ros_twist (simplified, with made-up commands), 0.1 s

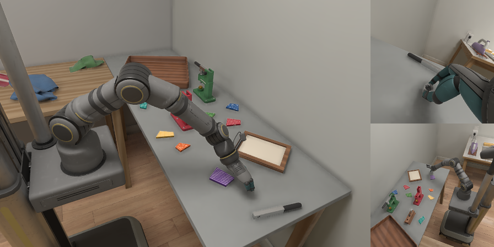R 550 -301 831, 42 -6 -90, -13 -99 0, 8, tips 13 24 104, 13 52 105, 6 37 55. Base. Camera 106 -688 1473, 36 73 -58, 90 -43 3

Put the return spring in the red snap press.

twist: {linear: {x: -0.006, y: 0.163, z: 0.112}, angular: {x: 0.00, y: 0.00, z: 0.22}}
gripper: {position: 0.000}
thumb: {thumb_x: 0.000, thumb_y: 0.000, thumb_z: 0.000}
index: {index_x: 0.000, index_y: 0.000, index_z: 0.000}
middle: {middle_x: 0.000, middle_y: 0.000, middle_z: 0.000}
cmd_vel: {linear: {x: 0.000, y: 0.000}, angular: {z: 0.00}}
